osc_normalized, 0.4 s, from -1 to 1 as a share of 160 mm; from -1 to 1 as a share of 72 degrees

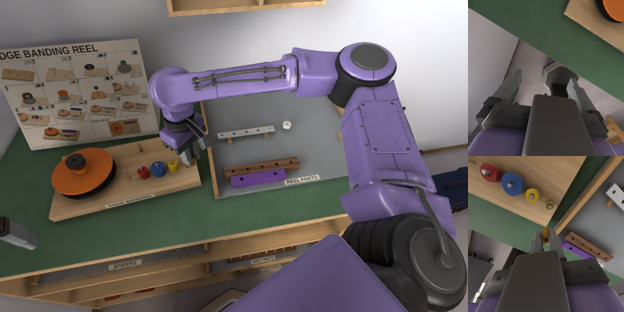R 475 -127 919, -1 -1 -100, 39 -92 0, 17. L 428 276 950, 0 0 -100, 0 -100 0, 94. Base. Head -31 52. Camera 114 -39 1381, 52 -32 -79, -52 -85 0

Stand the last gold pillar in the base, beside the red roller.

[0.292, 0.529, 0.049, -0.004, -0.002, 0.189, 1.00, 0.000, 0.000, 0.000, 0.000, 0.000, 0.000, -1.00, 0.000, 0.000, 0.000, 0.000, 0.000]
